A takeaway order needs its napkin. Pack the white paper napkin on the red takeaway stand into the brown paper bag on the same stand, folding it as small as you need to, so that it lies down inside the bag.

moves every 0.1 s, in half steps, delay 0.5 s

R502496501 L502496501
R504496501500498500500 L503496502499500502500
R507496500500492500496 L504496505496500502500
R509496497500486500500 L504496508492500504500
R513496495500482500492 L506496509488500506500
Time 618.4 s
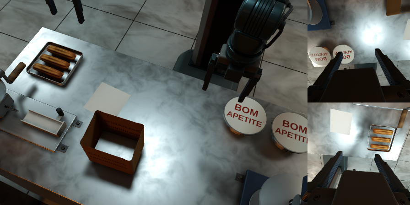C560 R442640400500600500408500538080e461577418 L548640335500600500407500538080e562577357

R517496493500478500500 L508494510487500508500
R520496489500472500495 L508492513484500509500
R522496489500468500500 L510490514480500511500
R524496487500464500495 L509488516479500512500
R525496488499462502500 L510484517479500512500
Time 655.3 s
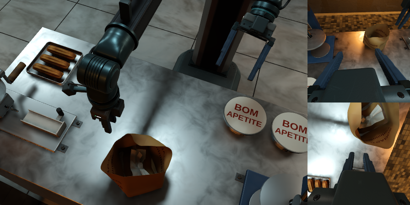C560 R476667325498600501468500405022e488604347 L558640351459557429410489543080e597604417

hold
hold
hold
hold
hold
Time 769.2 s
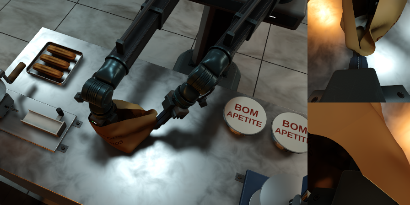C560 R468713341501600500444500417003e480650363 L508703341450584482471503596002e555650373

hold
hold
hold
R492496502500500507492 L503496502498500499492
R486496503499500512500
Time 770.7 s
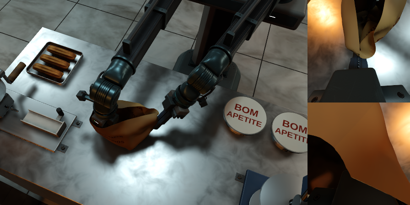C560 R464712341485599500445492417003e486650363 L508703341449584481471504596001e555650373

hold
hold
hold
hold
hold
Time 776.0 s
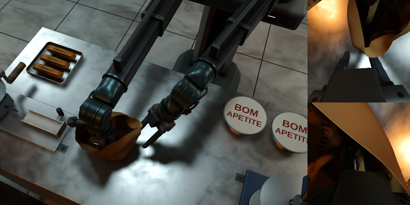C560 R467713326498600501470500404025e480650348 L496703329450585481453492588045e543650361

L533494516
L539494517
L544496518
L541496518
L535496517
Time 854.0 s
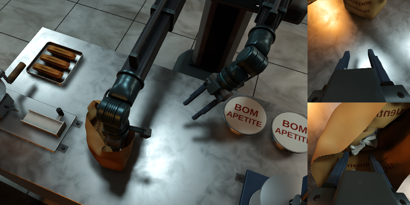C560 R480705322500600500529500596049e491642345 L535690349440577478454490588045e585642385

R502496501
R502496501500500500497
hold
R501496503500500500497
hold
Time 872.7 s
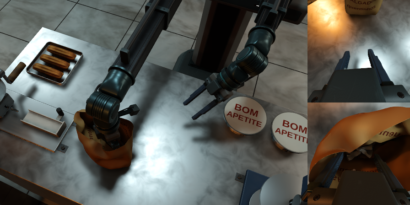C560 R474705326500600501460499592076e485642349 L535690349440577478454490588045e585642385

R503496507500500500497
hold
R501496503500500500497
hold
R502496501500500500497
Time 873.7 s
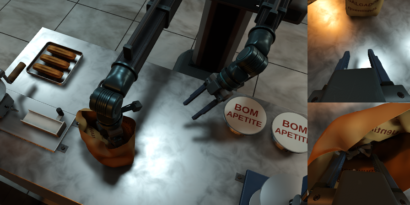C560 R475705329500600500460500592061e487642352 L535690349440577478454490588045e585642385

R502496501500500500497
R502496501
R502496501498500499497
hold
R501496503500500500497
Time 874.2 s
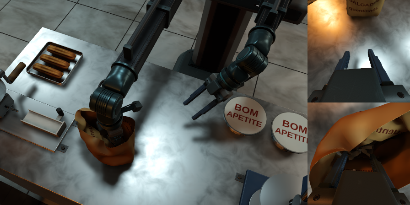C560 R476705329500600500460500592055e487642352 L535690349440577478454490588045e585642385

hold
R502496501499500502497
hold
R502496501500500500497
hold
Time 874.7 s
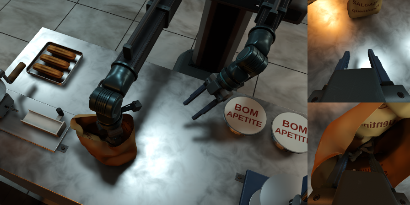C560 R476705329500600499460501592046e487642352 L535690349440577478454490588045e585642385

R501496503500500500497
R501496503
R501496503500500500497
hold
R500496500500500500497
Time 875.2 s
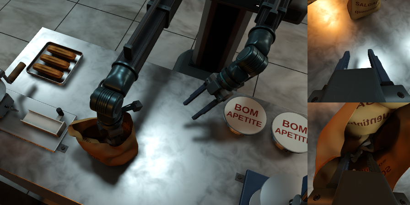C560 R476705329500600500460500592040e487642352 L535690349440577478454490588045e585642385

hold
R502496501500500500497
hold
R501496503500500500497
hold
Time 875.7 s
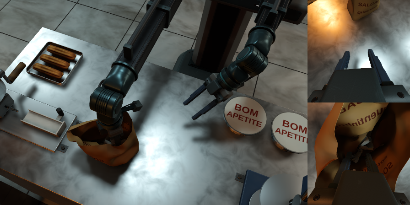C560 R476705329500600500460500592031e487642352 L535690349440577478454490588045e585642385

R501496503500500500497
R502496501
R502496501500500500497
hold
R502496501500500500497
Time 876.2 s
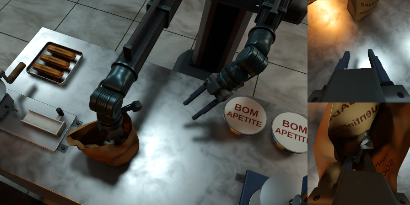C560 R476705329500600500460500592025e487642352 L535690349440577478454490588045e585642385

hold
R501496503499500502497
hold
hold
hold
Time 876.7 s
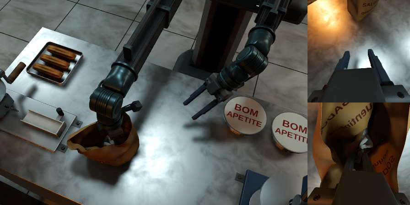C560 R476705329500600500460500592016e487642352 L535690349440577478454490588045e585642385

hold
hold
hold
hold
hold
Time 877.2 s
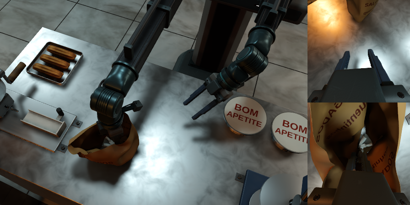C560 R476705329499600500460500592013e487642352 L535690349440577478454490588045e585642385

hold
hold
hold
hold
hold
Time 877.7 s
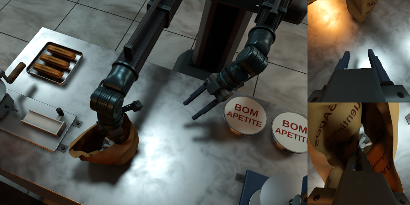C560 R476705329499600500460500592013e487642352 L535690349440577478454490588045e585642385

hold
hold
hold
hold
hold
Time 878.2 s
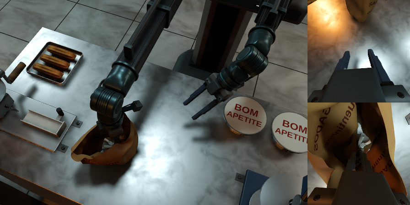C560 R476705329499600500460500592013e487642352 L535690349440577478454490588045e585642385

hold
hold
hold
hold
hold
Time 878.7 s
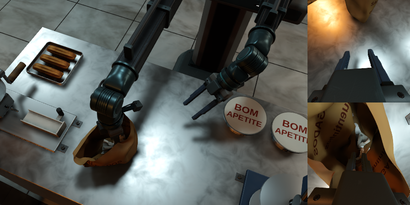C560 R476705329499600500460500592013e487642352 L535690349440577478454490588045e585642385

hold
hold
hold
hold
hold
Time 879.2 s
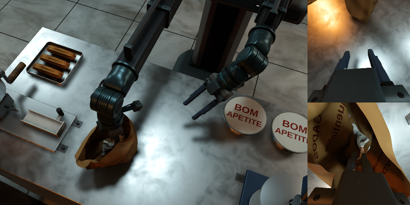C560 R476705329499600500460500592013e487642352 L535690349440577478454490588045e585642385

hold
hold
hold
hold
hold
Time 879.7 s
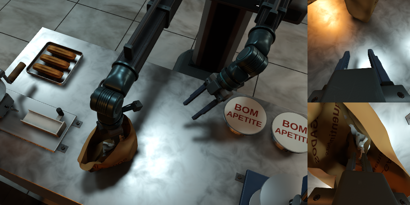C560 R476705329499600500460500592013e487642352 L535690349440577478454490588045e585642385

hold
hold
hold
hold
hold
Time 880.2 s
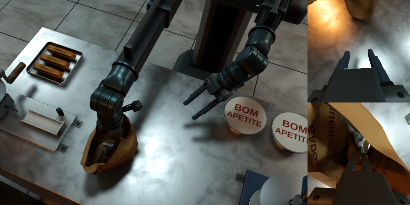C560 R476705329499600500460500592013e487642352 L535690349440577478454490588045e585642385

hold
hold
hold
hold
hold
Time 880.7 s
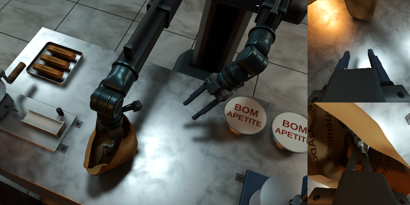C560 R476705329499600500460500592013e487642352 L535690349440577478454490588045e585642385

hold
hold
hold
hold
hold
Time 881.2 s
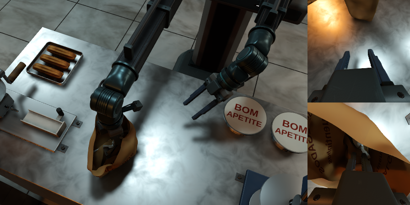C560 R476705329499600500460500592013e487642352 L535690349440577478454490588045e585642385

hold
hold
hold
hold
hold
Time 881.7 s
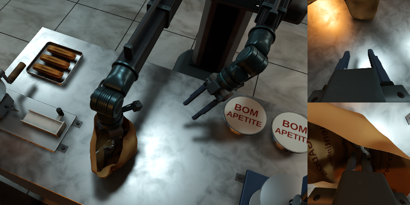C560 R476705329499600500460500592013e487642352 L535690349440577478454490588045e585642385

hold
hold
hold
hold
hold
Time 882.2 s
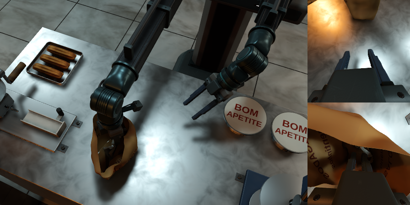C560 R476705329499600500460500592013e487642352 L535690349440577478454490588045e585642385

hold
hold
hold
hold
hold
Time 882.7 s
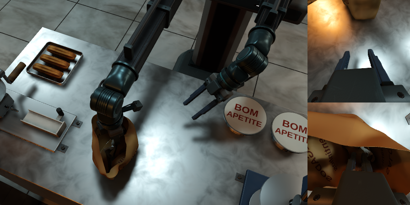C560 R476705329499600500460500592013e487642352 L535690349440577478454490588045e585642385

hold
hold
R504496501500504500540
R507496500500508500540
R512496501500510500540
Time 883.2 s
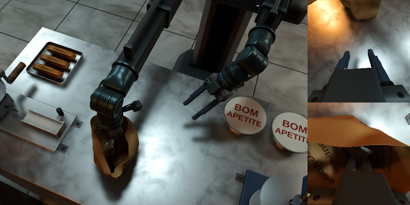C560 R476705329499600500460500592013e487642352 L535690349440577478454490588045e585642385

R514496500500514500540
R517496500500516500540
R519496501500518500540
R519496501498518499539
R519496501498518499500
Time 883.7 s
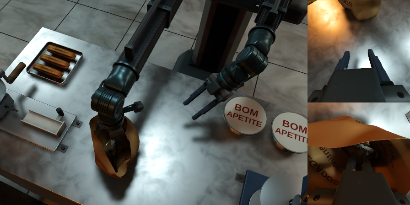C560 R476705329499600500464500593013e488642352 L535690349440577478454490588045e585642385

R517496500500516500500
R517496500500516500500
R514496500500512500500
R509496501500508500500
hold
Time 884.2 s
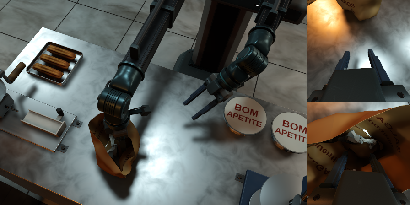C560 R481705329500600499478501598053e491642352 L535690349440577478454490588045e585642385

R502496501500502500500
hold
hold
hold
hold
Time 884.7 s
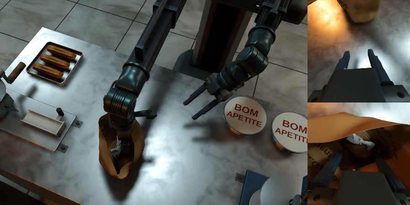C560 R484705328500600500489500599080e494642352 L535690349440577478454490588045e585642385

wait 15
R501496503 L499496502499502502497
R499496504500496500500 L496492499
R498496503500490500500 L493490495499504504500
R495496504500486500500 L488484492499506509500
R492496504500480500500 L484480489496510512497
R491496506500476500500 L477476487495512514497
R488496506500472500500 L473474483495512514500
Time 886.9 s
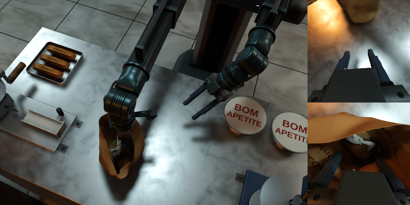C560 R484705328500600500490500599080e494642352 L535690349439576478455490589045e585642385

R487496508500468500500 L469472481493514514497
R484496509500464500500 L468470480493514514500
R486496510500462500500 L466470479491514516497
R487496508500464500500 L466468479490514515500
R487496508500464500500 L465470481488514514497
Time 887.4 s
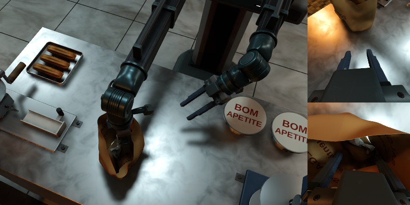C560 R482705329500600500473500596080e493642353 L531686346431570481463488592039e585642381

R485496507500464500500 L465472481489512512500
R485496507500464500500 L465476481489512509497
R485496507500464500500 L466482479488512506500
R484496509500464500500 L468488480486510503497
R486496510500464500500 L468492480486508500500
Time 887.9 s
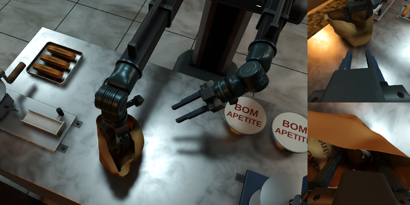C560 R478705331500600500443500582080e489642354 L522679340421559486477492597030e583642372

R487496508500464500500 L466494479486508500497
R487496508500464500500 L466496479487510498500
R485496507500466500500 L469496481487508498497
R487496508500468500500 L473496483487508498500
R490496508499474502500 L476496486488506499497
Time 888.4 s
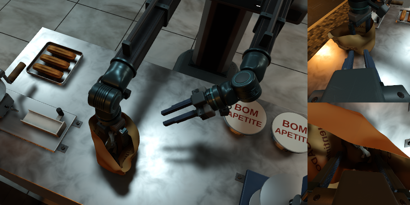C560 R474705333500600500419500559080e486642355 L512675334416553488487501599024e577642365

R492496504499478502500 L480496486491506499500
R495496504500484500500 L487496491493504500497
R495496504500488500500 L489496495
L494496498497500501497
hold
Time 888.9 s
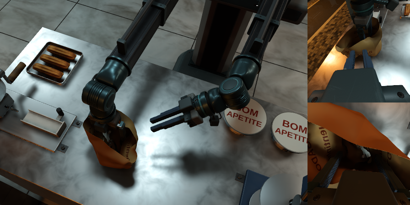C560 R470705334500600500405500531080e482642357 L504675328416553488495514599015e569642359

L503496502500500500497
hold
hold
hold
hold
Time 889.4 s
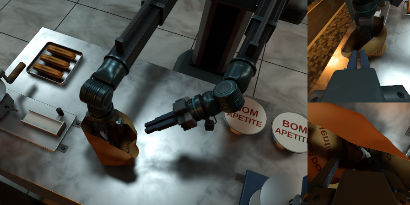C560 R469705335500600500402500521080e481642358 L500675326416553488497518598007e566642356

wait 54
L484496491502504501500
L466496482504506501500
L451500473504508498500
L444504471504508498500
L451508473503506495500
L460512480504506491500
L472522491505506486500
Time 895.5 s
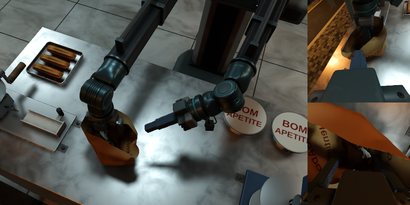C560 R469705335500600500402500521080e481642358 L500675326416553489498517598000e565642355

L481532496505506479500
L480538501503506475500
L476540503502506472500
L479542505502506470500
L488542504498504467500
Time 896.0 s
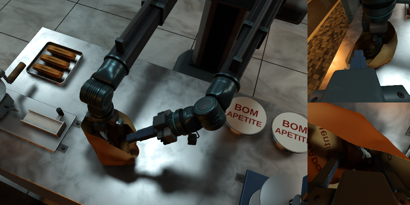C560 R469705335500600500402500521080e481642358 L487678319418557497505513599000e552642343

L498540506494506467500
L507538507494508467500
L517534507494508467500
L523530506494508467500
L527524507494508469500
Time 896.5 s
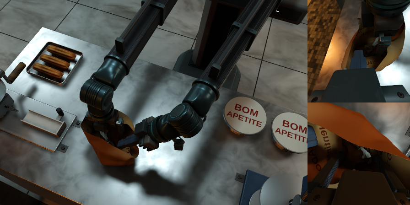C560 R469705335500600500402500521080e481642358 L481689318433574503513508599000e538642338

L529518508495508472500
L528512509495508475500
L524508507498506479500
L517502504
L506498502501500496500
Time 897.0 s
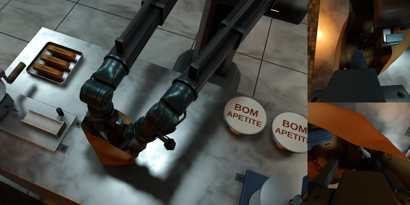C560 R469705335500600500402500521080e481642358 L483699320458591502522508597000e525642339

hold
hold
hold
hold
hold
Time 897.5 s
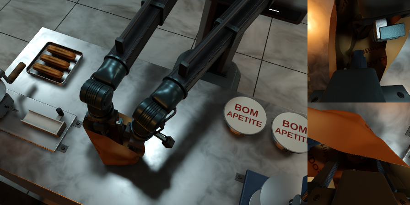C560 R469705335500600500402500521080e481642358 L488703321477597501529506596000e520642340

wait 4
R502496504 L504496501498502499500
R503496507500502500500 L509498501498506496500
R504496512501504503500 L513500499498510492500
R504496515501504503500 L516500499498512489500
R506494516502506504500 L516500499496514488500
R503494517502506504500 L517498500496514488500
R505494518502506504500 L518498498496514488500
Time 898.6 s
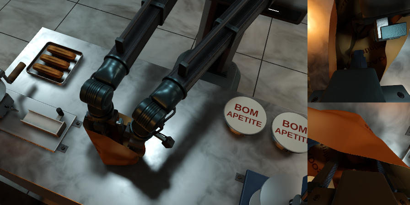C560 R469705335500600500402500521080e481642358 L489703321478598501530506595000e519642340

R504496519501506503500 L518498498497514486500
R505496518499506504500 L517498497497514486500
R503494517499506504500 L516496499499514487500
R503494514502504504500 L516496499500512490500
R500494510 L511496498499508494500
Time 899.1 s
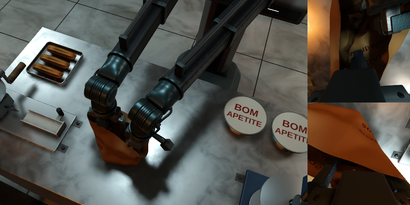C560 R470705339497600501403497525080e484642360 L493705320488599500541505591000e517642340

R501496506 L507496500499504497500
hold
hold
hold
hold
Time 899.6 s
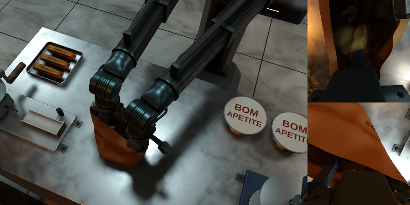C560 R471705343494600502405494530080e486642364 L496705320499600500552501585000e514642339

hold
hold
L503496499
hold
hold
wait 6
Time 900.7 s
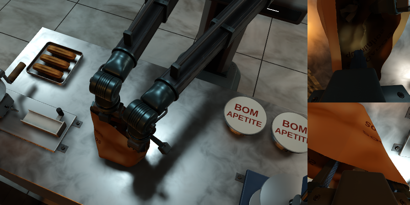C560 R471705343494600503405494530080e486642364 L497705319500600500553500585000e514642339

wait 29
R500496500498500499497 L499496502500498500500
R499496497498498499500 L494496501501498503500
R499496494498496496500 L489496502499496504500
R499496494497494493500 L488494504500494507500
R497496493497494493500 L487494505500494507500
R498496492497494493497 L486494503500494507500
R498496492497492493500 L485494504502494508500
R498496492496492495497 L485494504502494508500
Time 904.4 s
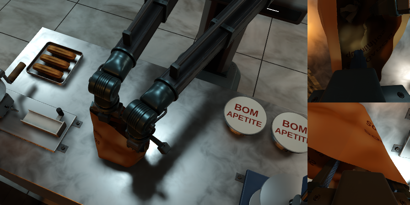C560 R470705342495600502404495529080e486642364 L496705319498600500552501585000e514642339

R499496494498494496500 L491494503501496506500
R498494496499498497497 L493494503499498504500
L496494502501498503500
R502494501498500499497
hold
